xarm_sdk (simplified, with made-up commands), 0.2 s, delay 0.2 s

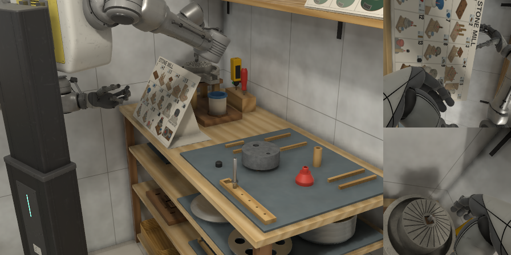R 745 44 1070, 5 -1 -100, 94 35 4, 104, tips 7 -25 127, 25 128 124, 7 129 124, -11 129 121. L 300 65 1029, 20 -85 49, -84 11 53, 29, tips 15 -28 134, 26 -73 135, 6 -74 135, -11 -44 71. Base. Camera -758 -1212 1520, 70 61 -37, 65 -76 -3
right.set_servo_cartesian([744.9, 44.3, 1069.5, 177.7, 1.4, 110.4])
right.set_gripper_position(850)
right.move_thumb(6.9, -24.9, 126.9)
right.move_index(25.0, 128.0, 123.9)
right.move_middle(6.7, 128.7, 124.3)
right.move_ring(-11.2, 128.7, 121.2)
left.set_servo_cartesian([299.9, 64.9, 1028.8, 47.2, -43.4, 46.0])
left.set_gripper_position(237)
left.move_thumb(14.9, -28.4, 134.3)
left.move_index(25.7, -73.5, 135.2)
left.move_middle(6.5, -73.5, 135.5)
left.move_ring(-11.0, -43.6, 70.9)
base.move(0.0, 0.0, 0.0)

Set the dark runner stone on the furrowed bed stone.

right.set_servo_cartesian([697.0, -46.4, 1067.3, 176.7, 0.9, 105.9])
right.move_thumb(6.9, -26.6, 125.3)
right.move_index(25.0, 127.4, 125.2)
right.move_middle(6.7, 127.7, 125.2)
right.move_ring(-11.2, 128.4, 121.9)
left.set_servo_cartesian([299.8, 64.6, 1028.8, 47.3, -43.5, 46.0])
left.set_gripper_position(240)
left.move_thumb(14.6, -28.6, 133.8)
left.move_index(26.1, -73.4, 134.9)
left.move_middle(6.5, -73.1, 135.0)
left.move_ring(-11.0, -43.9, 70.6)
